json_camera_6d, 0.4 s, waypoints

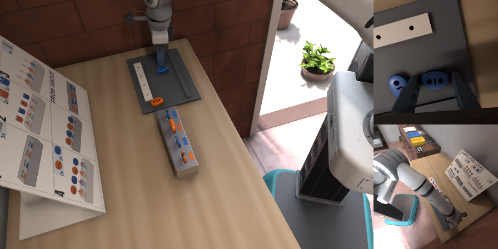R -89 -220 1010, -4 64 77, -14 -76 63, 45. Base. Camera 664, -5 -63 -78
{"arm": {"position": [-0.089, -0.220, 1.010], "rotation": [-0.989, 0.080, -0.121, -0.139, -0.765, 0.629], "gripper": 0.045}, "base": [0.000, 0.000, 0.000]}

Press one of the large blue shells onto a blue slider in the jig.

{"arm": {"position": [-0.089, -0.220, 1.011], "rotation": [-0.989, 0.079, -0.121, -0.138, -0.765, 0.629], "gripper": 0.031}, "base": [0.000, 0.000, 0.000]}
